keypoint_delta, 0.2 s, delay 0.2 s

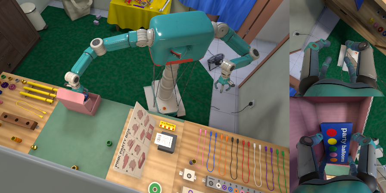R -474 1140 602, -3 99 -10, 87 8 49, 81, tips 0 -50 124, 44 0 123, 0 45 123, -48 0 123. L 600 1100 650, 15 95 -27, -43 -18 -88, 54, tips 0 34 123, 33 0 123, 0 -33 123, -34 0 124. Base. Camera 1253, 1 88 47, 100 -1 0

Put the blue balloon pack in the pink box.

R502547500511500507485499491t499508500i491497499m496489499r516497499 L500500500502501503498499495t500500500i501500500m500500500r499500500
